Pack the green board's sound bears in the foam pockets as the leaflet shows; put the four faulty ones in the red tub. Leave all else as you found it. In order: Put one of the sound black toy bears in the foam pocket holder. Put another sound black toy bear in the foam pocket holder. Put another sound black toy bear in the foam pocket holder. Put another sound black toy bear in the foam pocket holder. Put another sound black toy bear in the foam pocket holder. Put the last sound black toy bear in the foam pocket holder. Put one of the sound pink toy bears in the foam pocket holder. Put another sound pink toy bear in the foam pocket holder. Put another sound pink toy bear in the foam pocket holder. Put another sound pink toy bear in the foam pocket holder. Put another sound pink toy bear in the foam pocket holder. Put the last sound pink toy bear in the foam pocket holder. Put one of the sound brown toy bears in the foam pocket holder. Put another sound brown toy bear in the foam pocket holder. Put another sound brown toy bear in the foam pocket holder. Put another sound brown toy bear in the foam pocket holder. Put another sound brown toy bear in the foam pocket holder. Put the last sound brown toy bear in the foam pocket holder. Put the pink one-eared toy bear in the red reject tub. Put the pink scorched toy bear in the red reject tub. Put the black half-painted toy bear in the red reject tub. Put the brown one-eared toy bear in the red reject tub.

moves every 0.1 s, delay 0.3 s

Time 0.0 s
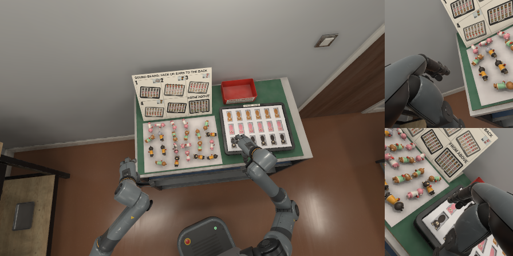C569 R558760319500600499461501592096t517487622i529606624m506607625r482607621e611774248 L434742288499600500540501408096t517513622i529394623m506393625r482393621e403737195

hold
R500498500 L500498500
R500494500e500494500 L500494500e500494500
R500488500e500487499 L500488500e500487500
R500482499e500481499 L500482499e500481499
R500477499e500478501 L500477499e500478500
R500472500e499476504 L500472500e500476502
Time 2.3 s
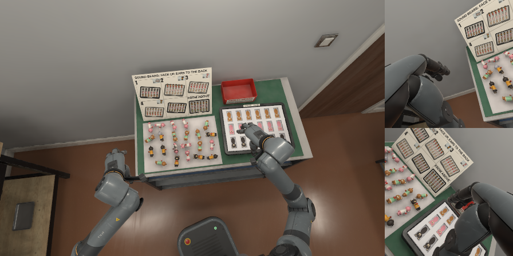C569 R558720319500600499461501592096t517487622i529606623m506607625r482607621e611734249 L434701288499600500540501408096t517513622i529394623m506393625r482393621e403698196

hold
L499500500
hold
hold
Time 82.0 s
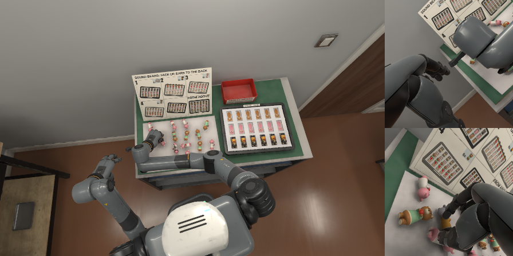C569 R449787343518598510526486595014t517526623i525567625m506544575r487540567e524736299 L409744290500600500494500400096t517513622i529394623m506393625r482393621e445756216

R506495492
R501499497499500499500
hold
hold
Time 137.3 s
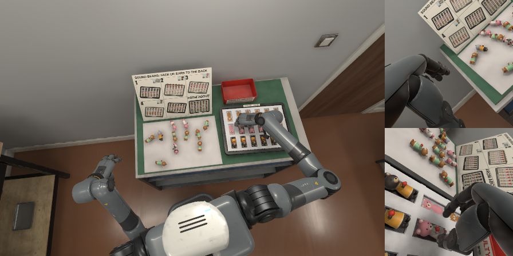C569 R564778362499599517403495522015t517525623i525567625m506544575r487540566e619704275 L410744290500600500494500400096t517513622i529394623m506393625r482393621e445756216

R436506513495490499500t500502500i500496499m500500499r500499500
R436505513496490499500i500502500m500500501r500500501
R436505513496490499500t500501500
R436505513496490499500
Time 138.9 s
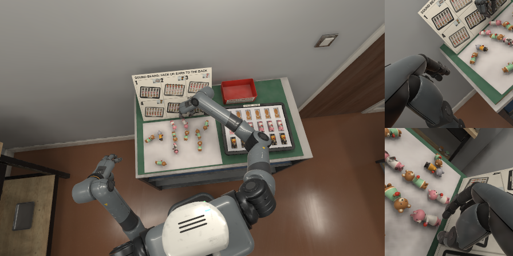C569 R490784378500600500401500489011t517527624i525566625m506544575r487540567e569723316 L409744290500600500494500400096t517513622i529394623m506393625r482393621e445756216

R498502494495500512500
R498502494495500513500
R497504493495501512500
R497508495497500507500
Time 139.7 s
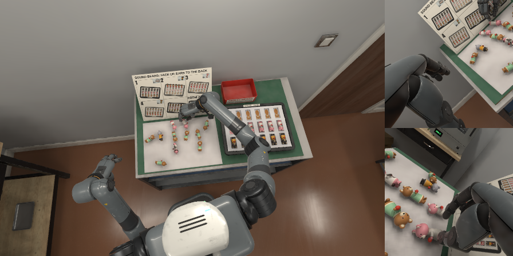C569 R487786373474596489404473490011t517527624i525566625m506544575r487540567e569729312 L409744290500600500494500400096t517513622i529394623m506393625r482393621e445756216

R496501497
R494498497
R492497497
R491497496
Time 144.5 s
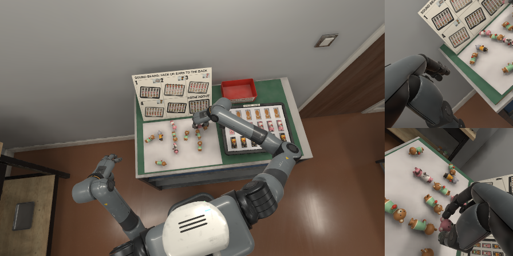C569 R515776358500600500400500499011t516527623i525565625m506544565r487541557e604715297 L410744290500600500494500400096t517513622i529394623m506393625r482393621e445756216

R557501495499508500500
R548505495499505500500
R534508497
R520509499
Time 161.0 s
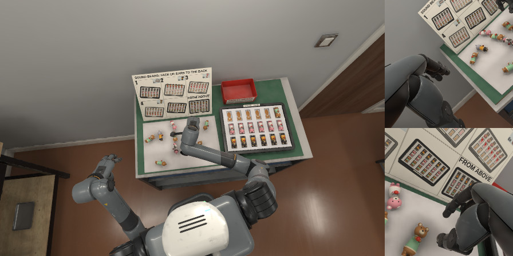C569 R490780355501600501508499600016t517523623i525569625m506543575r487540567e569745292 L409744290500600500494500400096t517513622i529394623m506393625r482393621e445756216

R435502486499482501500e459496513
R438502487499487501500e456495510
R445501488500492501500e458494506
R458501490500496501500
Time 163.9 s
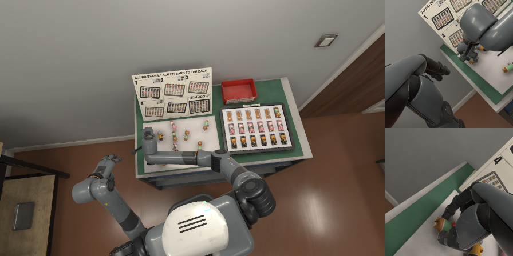C569 R434794346500600500468500595008t517528623i525562624m506544573r487540565e530738301 L409744290500600500494500400096t517513622i529394623m506393625r482393621e445756216

R528460506500503500500t502510498i499490497m500500497r500500497e525498511
R545471510500507500500m500500497r500500497
R559488513500512499500m500500497
R566498515499518499500m500500497r500501498
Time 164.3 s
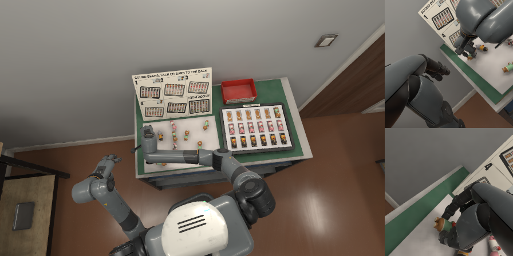C569 R438783346499600500469500595008t516529623i525562625m506544569r487540561e537738304 L409744290500600500494500400096t517513622i529394623m506393625r482393621e445756216

R567500515499522499500e539508490
R567500515500526499500e535506489
R566499515500528499500m500501498r500501499e530505488
R566500515500528499500e527505486
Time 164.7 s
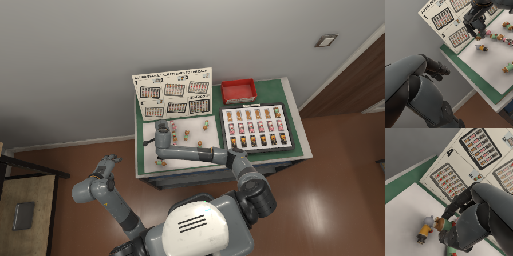C569 R463777352499600499489500599007t516529623i525562625m506544565r487541558e554741301 L409744290500600500494500400096t517513622i529394623m506393625r482393621e445756216

R567500515500528499500e525504486
R567500515500528499500r500501499e523503487
R567500515500529499500e520501488
R567500515499529499500e518500489
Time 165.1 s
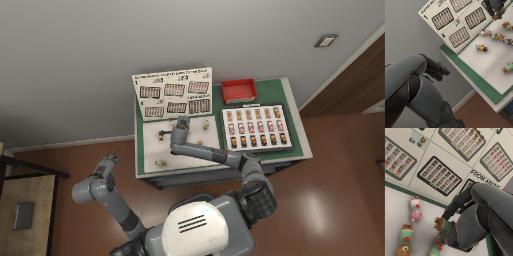C569 R491777358499600500528500596008t516529623i525562625m506545563r487542557e567743295 L409744290500600500494500400096t517513622i529394623m506393625r482393621e445756216

R566500515499528499500e516500490
R567500514500528499500e514499492
R567500514500529499500e512499493
R567500515500528499500e509498496
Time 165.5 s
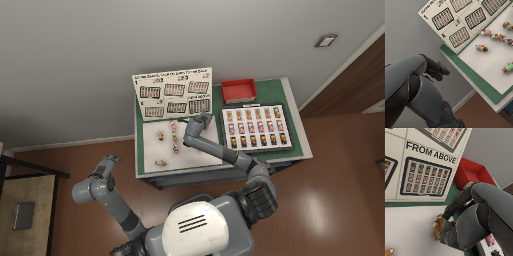C569 R519776364499600500564501577008t516529623i525562625m506545563r486543556e575744290 L409744290500600500494500400096t517513622i529394623m506393625r482393621e445756216

R567500515500528499500e508497499
R567499515500528499500e507495503
R566500514500528499500e505494506
R566499514500528499500e504493509
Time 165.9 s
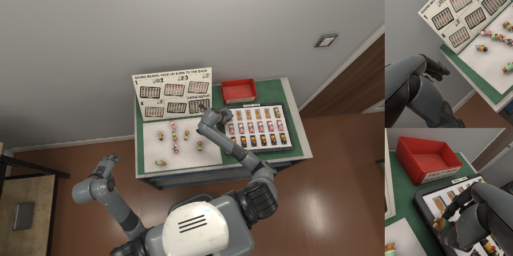C569 R547776370499600500590501544008t516529623i525562625m506545563r486543556e580743288 L409744290500600500494500400096t517513622i529394623m506393625r482393621e445756216

R566499514500526499500e504491513
R566499515500522499500e507488514
R565499515500518499500e509485514
R561501513500512499500
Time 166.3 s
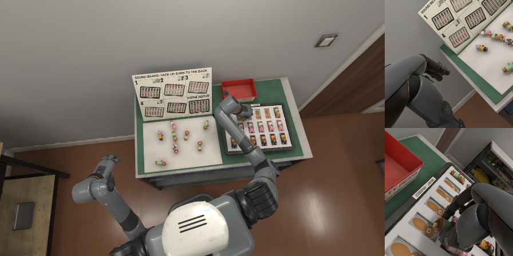C569 R575776376499600500600501504008t516529623i525562625m506545563r486543556e582740292 L409744290500600500494500400096t517513622i529394623m506393625r482393621e445756216

R554504512500507500500
R540507509501503500500t503510498
R524509505501501499500
R511506502
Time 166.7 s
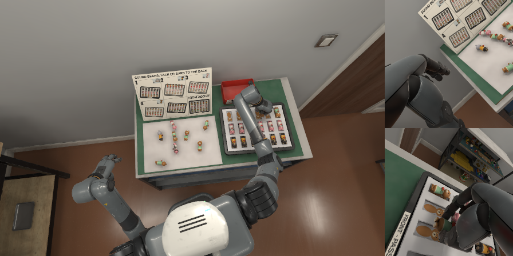C569 R602776382500600499598500481008t516529623i525562625m506545563r486543556e586734297 L409744290500600500494500400096t517513622i529394623m506393625r482393621e445756216

hold
hold
hold
R499507501500497500500
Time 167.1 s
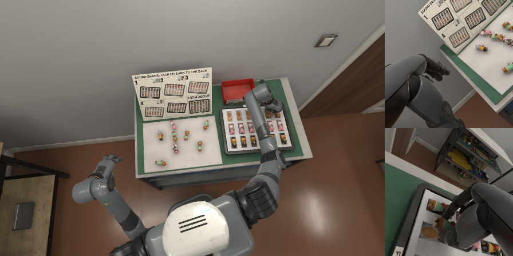C569 R612779384500600500598500479008t517529623i525562625m506545563r486543556e586732298 L409744290500600500494500400096t517513622i529394623m506393625r482393621e445756216

R498514501500495500500
R498516500500495500500
R499514500500496500500t502508498i499492498
R500509500500497500500t501503499i500497499
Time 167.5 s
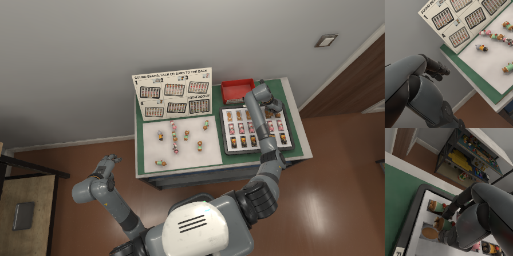C569 R611781384500600500598500482008t517529623i525562625m506545563r486543556e586733298 L409744290500600500494500400096t517513622i529394623m506393625r482393621e445756216

R500505500t500499500i500501500
Rt500499500i500501500
Rt500498500i500502500
Rt500498500i500502500
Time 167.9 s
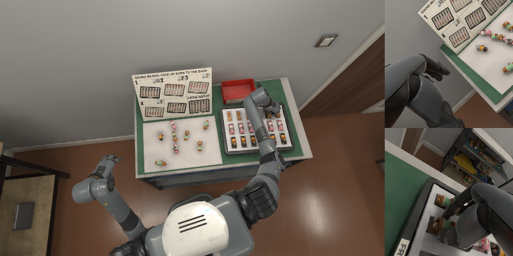C569 R611786384500600499599500487009t517528623i525563625m506545563r486543556e586734297 L409744290500600500494500400096t517513622i529394623m506393625r482393621e445756216

Rt500494500i500507500m500500502r500499502
Ri500507500m500500506r500499505
Ri500506500m500498507r500499505
Rm500499507r500499506
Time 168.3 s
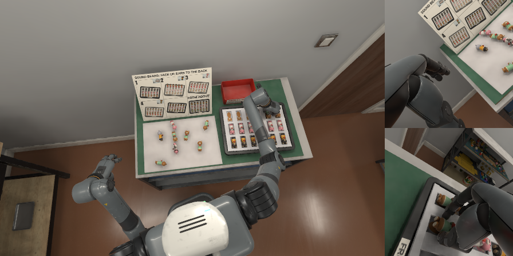C569 R611786384500600500599500487013t516526623i525565625m506545563r486543556e586734297 L409744290500600500494500400096t517513622i529394623m506393625r482393621e445756216

R500498500i500501500m500500506r500499505
R500489500r500499504
R497480499500499500500t501504500i500497500
R480477498500493500500t500505500i499495500m500500501r500500501e507500493
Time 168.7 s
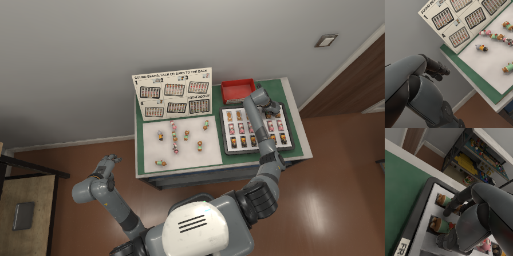C569 R611786384500600500599500487020t516521623i526572625m506543571r487541563e586734297 L409744290500600500494500400096t517513622i529394623m506393625r482393621e445756216

R463480496500486500500t500505500i499495500r500500501
R460489495500479500500i500497499
R464498496500474500500t501507499i500493498m500500498r500500498
R470502497500471500500t500499500i500499500m500500501r500501500
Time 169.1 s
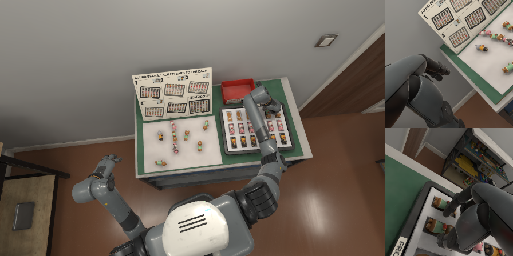C569 R605778384500600500600500494015t517525623i525568625m506544575r487540566e588734294 L410744290500600500494500400096t517513622i529394623m506393625r482393621e445756216

R474503497500471500500t501502500i500497500m500500499r500500499
R474503497499471501500t500498500i500503501m500500501r500500501e516496484
R474502497500471501500t500499500
R474501497500471500500
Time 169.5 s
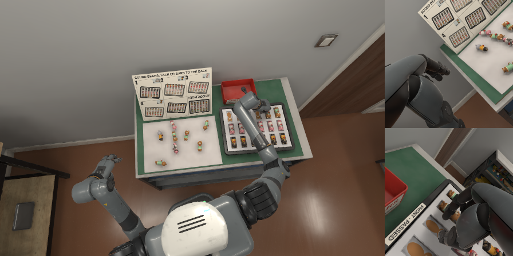C569 R591777382501600500595499532009t517528623i525564624m506544574r487541566e593736286 L409744290500600500494500400096t517513622i529394623m506393625r482393621e445756216

R474502497500472500500
R474502497500471501500
R474502497500471501500
R475501498500472501500e513489494
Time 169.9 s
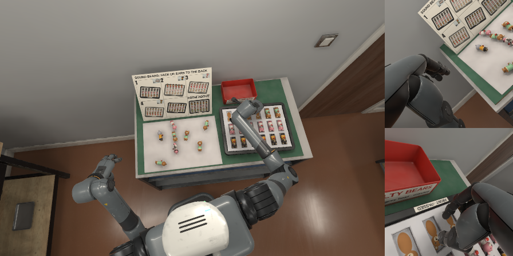C569 R580778381501600500573499569011t517527623i525566625m506544575r487540566e599734280 L409744290500600500494500400096t517513622i529394623m506393625r482393621e445756216

R474502497500471501500e513488497
R474502497500471501500e512488498
R475501498500472501500e510488501
R475501498500472501500
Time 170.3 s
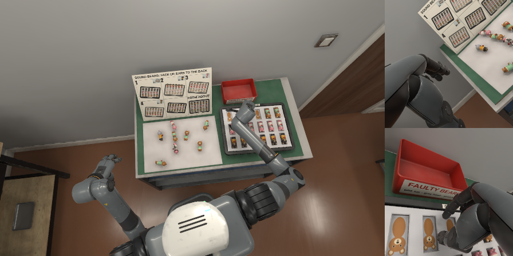C569 R568779380501600499537500593011t517527623i525566625m506544575r487540566e604729278 L409744290500600500494500400096t517513622i529394623m506393625r482393621e445756216

R475502497500471501500
R474502497501471500500
R475502498501471500500
R475501498500471501500
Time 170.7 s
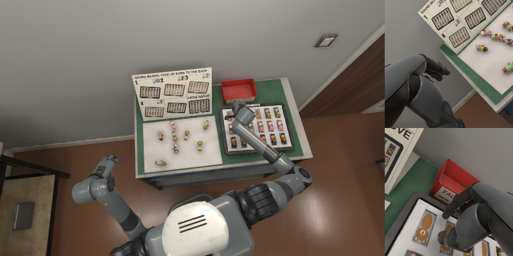C569 R557780379500600499495501600011t517527623i525566625m506544575r487540566e608724279 L409744290500600500494500400096t517513622i529394623m506393625r482393621e445756216

R475501498499472501500
R474502498500472501500
R472502498500472501500
R466501497500473500500
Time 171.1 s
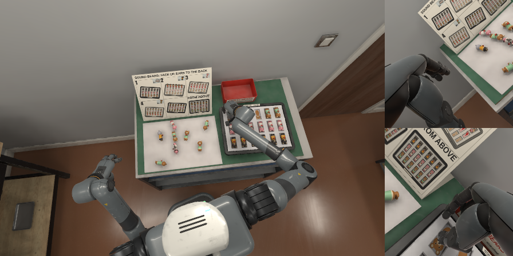C569 R546781378501600500454500589011t517527623i525566625m506544575r487540566e609718285 L409744290500600500494500400096t517513622i529394623m506393625r482393621e445756216

R463501497500476500500
R467502497500484500500
R475501498500492500500
R487501499
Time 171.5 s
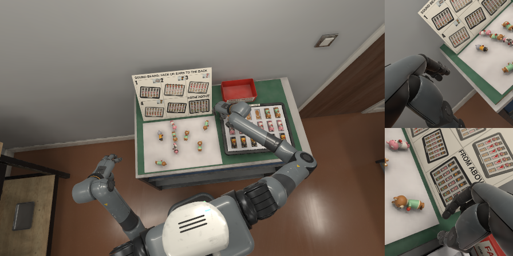C569 R533781377500600500422500563011t517527623i525566625m506544575r487540566e605715295 L409744290500600500494500400096t517513622i529394623m506393625r482393621e445756216

hold
R500500499
hold
R499500499500500501500
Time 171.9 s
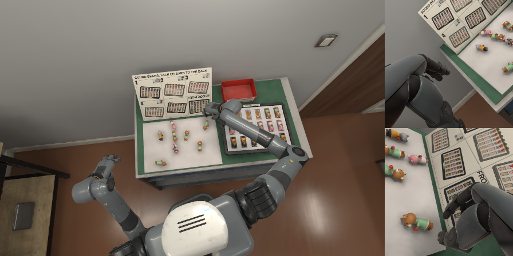C569 R524782376501600500416500554011t517527623i525566625m506544575r487540566e602717298 L409744290500600500494500400096t517513622i529394623m506393625r482393621e445756216

R497503496500500502500
R495505491501500504500
R493507487502500507500
R492509486502501508500
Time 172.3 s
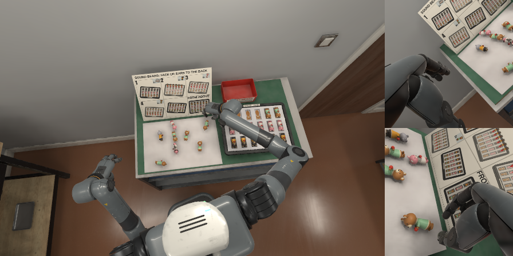C569 R524782376499600500416499554011t517527623i525566625m506544575r487540566e602717297 L409744290500600500494500400096t517513622i529394623m506393625r482393621e445756216

R494512491
R497514497
R498514500
R497511501
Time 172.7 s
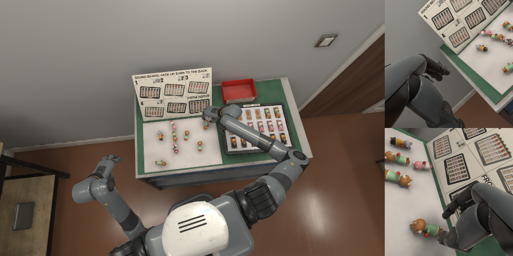C569 R520786371490600502417491554011t517527623i525566625m506544575r487540566e603720293 L409744290500600500494500400096t517513622i529394623m506393625r482393621e445756216

R496506501
R495501501
R494498501
R492497503
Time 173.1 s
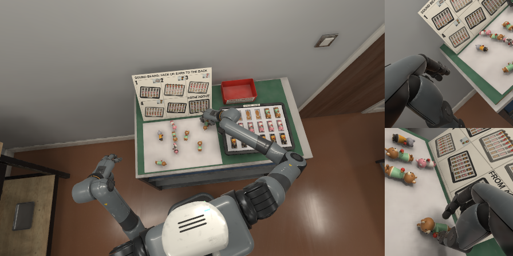C569 R519791371490600502417491554011t517527623i525566625m506544575r487540566e601723293 L409744290500600500494500400096t517513622i529394623m506393625r482393621e445756216

R491497503
R491499503
R491499502
R490500502
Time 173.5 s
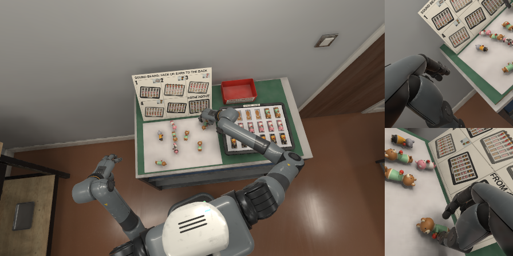C569 R516790372490600503417491554012t517527623i525566625m506544575r487540566e599724294 L409744290500600500494500400096t517513622i529394623m506393625r482393621e445756216

R490501502
R491500503t500500501
R494495502
R498491502t501498500i500503500
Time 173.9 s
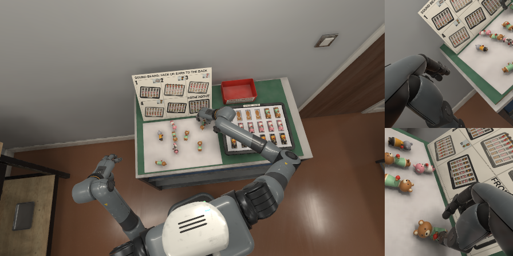C569 R512790373490600502417491554011t517527623i525566625m506544575r487540566e596725296 L409744290500600500494500400096t517513622i529394623m506393625r482393621e445756216

R510485505500500497500t501497500
R522483507498500493500
R522485506498500493500i500501500
R516489505498500495500
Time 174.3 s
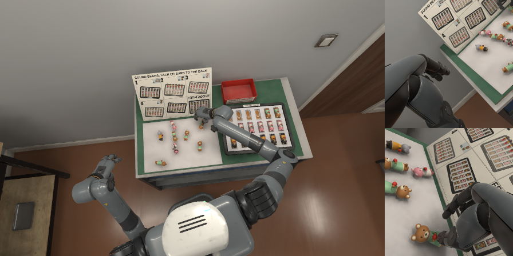C569 R511787374491600502417491554014t517526624i525567625m506544575r487540566e597724297 L409744290500600500494500400096t517513622i529394623m506393625r482393621e445756216

R508495503
R503498501
hold
hold
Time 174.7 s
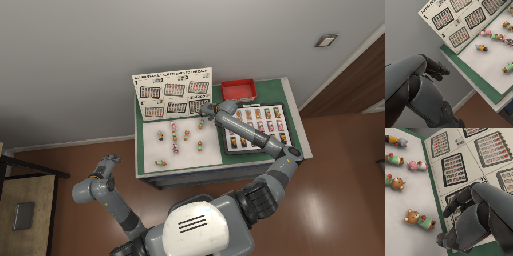C569 R519781376499600500416500555016t517524624i526569625m506544575r487540566e599719299 L409744290500600500494500400096t517513622i529394623m506393625r482393621e445756216

R491505494500501500500
R483510489500502500500
R481514488500502500500
R484515490500502500500
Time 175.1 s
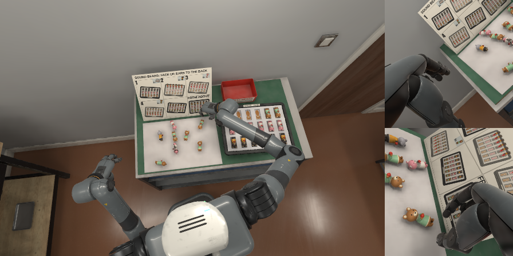C569 R519781376500600500416500555016t517524624i526569625m506544575r487540566e599720299 L409744290500600500494500400096t517513622i529394623m506393625r482393621e445756216

R491518494
R497519498t500504500i500497500
R500516500t500507500i500495500
R500510500
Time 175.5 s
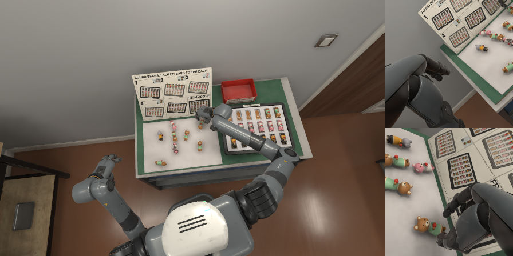C569 R512788371500600499418500557016t517524624i526569625m506544575r487540566e595725297 L409744290500600500494500400096t517513622i529394623m506393625r482393621e445756216

R500506499t500506500i500495500
Rt500505500i500495500
R500500500t500502499i500499499
Rt501505498i500496498m500500499r500500499
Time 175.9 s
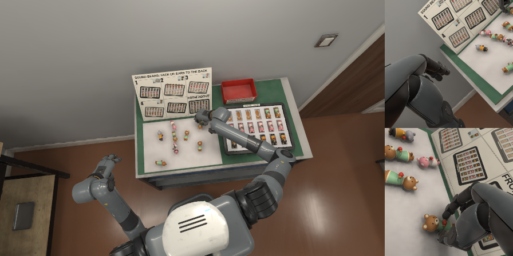C569 R512794371500600499418500557008t517529624i525565625m506544575r487540566e594727297 L409744290500600500494500400096t517513622i529394623m506393625r482393621e445756216

Rt501509497i499492497m500500497r500500497
Rt501511497i499490497
R500494500t501510497i499490497m500500497r500500497
R500485500m500500497r500500497
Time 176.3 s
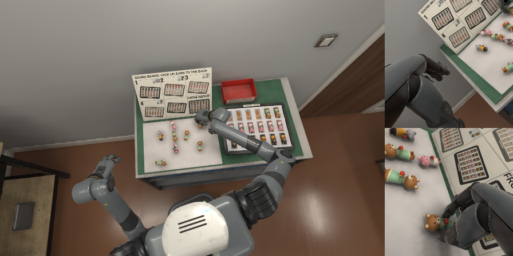C569 R512794371500600499418500557006t517531624i525564624m506544574r487540566e594727297 L409744290500600500494500400096t517513622i529394623m506393625r482393621e445756216

R505473501m500500497r500500497
R513461502500499500500m500500497r500500497
R528463504500497500500
R546477507500494499500m500500497r500501497
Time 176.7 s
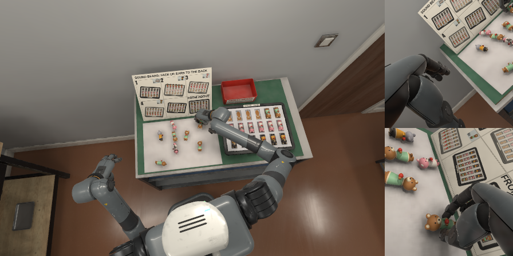C569 R512790371500600500418500557005t516532623i525563624m506544570r487541562e596725297 L409744290500600500494500400096t517513622i529394623m506393625r482393621e445756216

R559490510500492500500
R563496511499490500500t503509498m500500497
R563498511499490500500r500501499
R562498512500490500500
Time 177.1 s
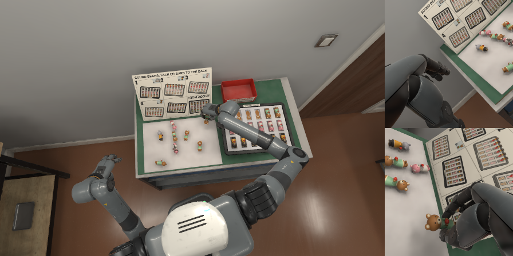C569 R526777373500600500415500552005t516532623i525563624m506544567r487541558e607712295 L409744290500600500494500400096t517513622i529394623m506393625r482393621e445756216

R562499511500489500500m500501499r500501499
R562499511499489499500
R562498511499490499500
R562498511500490500500
